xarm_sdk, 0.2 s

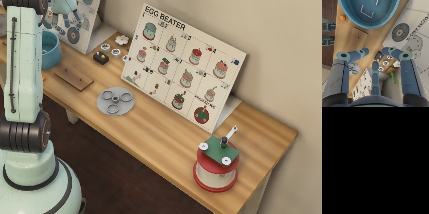R 395 295 157, -2 -1 -100, 100 -6 -2, 36, tips 0 -26 146, 23 13 146, -23 13 146. Base. Camera -356 -758 1170, 50 41 -76, 63 -78 0
arm.set_servo_cartesian([395.2, 294.9, 157.1, -179.1, 0.7, 86.4])
arm.set_gripper_position(213)
arm.move_thumb(0.0, -25.6, 146.2)
arm.move_index(22.5, 12.5, 146.2)
arm.move_middle(-22.6, 13.2, 146.3)
base.move(0.0, 0.0, 0.0)

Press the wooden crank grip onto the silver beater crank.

arm.set_servo_cartesian([400.1, 347.7, 145.6, -179.8, 0.0, 86.5])
arm.set_gripper_position(214)
arm.move_thumb(0.0, -25.7, 146.2)
arm.move_index(22.7, 12.5, 146.2)
arm.move_middle(-22.6, 13.3, 146.2)
base.move(0.0, 0.1, 0.0)
